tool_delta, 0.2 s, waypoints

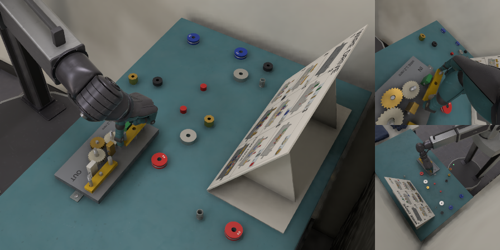R -121 835 676, -2 100 -4, 53 4 85, 56, tips 15 -6 123, 15 98 120, 7 33 70, -8 28 65, -17 31 56. Base. Camera 890, 1 77 63, 100 -1 0

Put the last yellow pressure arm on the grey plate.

R500500509500501501484t501521501i500487502m500500500r500500499l501499502 B500501500
